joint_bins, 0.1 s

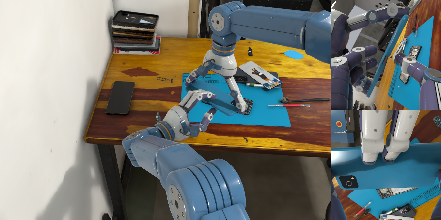R joints 133 1 59 5 -75 -8, 655 -208 902, -3 10 -99, 99 10 -2, 126, tips 0 -90 136, 12 89 137, -12 88 138. L joints 113 -19 61 106 -81 -108, 638 -172 907, -1 -100 0, -38 0 -93, 29, tips 0 24 146, 12 -22 147, -12 -22 146. Torso joints 541. Camera 220 331 1533, 54 -45 -71, -65 -76 -1

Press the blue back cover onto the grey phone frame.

125 132 130 122 134 118 255 128 128 128 128 128 128 128 128 128 129 130 131 126 126 127 59 128 128 128 128 128 128 128 128 128 128
